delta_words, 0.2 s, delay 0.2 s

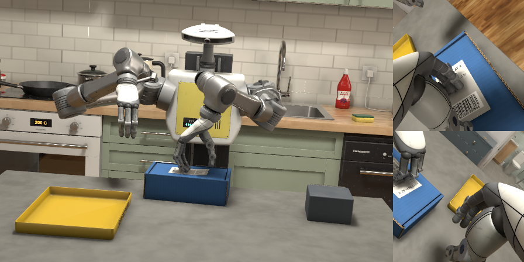R -180 389 1847, 1 100 0, 11 0 -99, 39, tips 14 23 134, 24 78 135, 7 79 135, -11 80 132. L 35 459 1763, 25 97 -3, 96 -26 -10, 57, tips 13 -13 134, 25 -85 135, 7 -88 134, -12 -86 132. Base. Camera 559, 1 20 98, 100 -6 0

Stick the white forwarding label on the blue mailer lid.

R near 1 tipaway 0 close 1t500501500i500500500m500500500r500500500 L right 3 down 1 near 1 tipright 1 open 7t501497500i501489501m500493502r500500500 B500500500
